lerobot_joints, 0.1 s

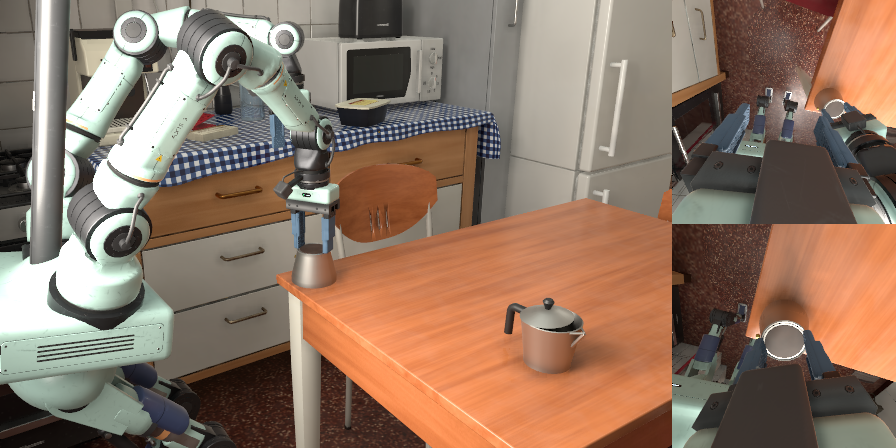R joints -7 15 3 113 -29 50 -3, 318 -163 833, 0 0 -100, 50 -87 0, 54. L joints -35 26 1 75 -22 83 38, 362 -3 996, 0 0 -100, 0 -100 0, 94. Torso joints 242. Camera -313 -1179 1291, 53 78 -33, 83 -56 0
{"right_j1.pos": -7.4, "right_j2.pos": 14.6, "right_j3.pos": 3.0, "right_j4.pos": 113.1, "right_j5.pos": -29.4, "right_j6.pos": 49.6, "right_j7.pos": -2.6, "right_grip.pos": 57, "left_j1.pos": -35.5, "left_j2.pos": 26.5, "left_j3.pos": 0.8, "left_j4.pos": 74.7, "left_j5.pos": -22.4, "left_j6.pos": 83.2, "left_j7.pos": 38.0, "left_grip.pos": 100, "t1.pos": 241.6}

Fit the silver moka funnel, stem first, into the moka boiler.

{"right_j1.pos": -7.4, "right_j2.pos": 14.9, "right_j3.pos": 2.9, "right_j4.pos": 112.9, "right_j5.pos": -29.4, "right_j6.pos": 49.8, "right_j7.pos": -2.5, "right_grip.pos": 57, "left_j1.pos": -35.5, "left_j2.pos": 26.6, "left_j3.pos": 0.8, "left_j4.pos": 74.4, "left_j5.pos": -22.4, "left_j6.pos": 83.4, "left_j7.pos": 38.0, "left_grip.pos": 100, "t1.pos": 241.3}
